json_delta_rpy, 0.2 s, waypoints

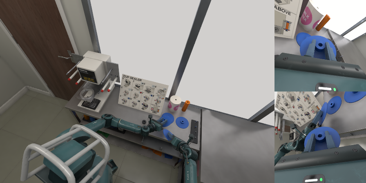R 597 -54 161, 24 78 -58, 57 -60 -57, 31. L 676 82 86, 97 0 -24, 11 -89 45, 29. Base. Camera 162 -208 1077, 40 51 -76, 81 -59 3

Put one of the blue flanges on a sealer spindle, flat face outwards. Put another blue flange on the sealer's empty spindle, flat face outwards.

{"right": {"position": {"x": -56.9, "y": 8.7, "z": 51.3}, "rotation": {"roll": 6.0, "pitch": 15.7, "yaw": 7.4}, "grip": 0.00}, "left": {"position": {"x": 11.9, "y": 34.4, "z": 29.2}, "rotation": {"roll": -16.4, "pitch": -6.4, "yaw": -2.1}, "grip": 0.00}, "base": {"forward": 0.3, "left": -0.6, "turn_left": 0.0}}
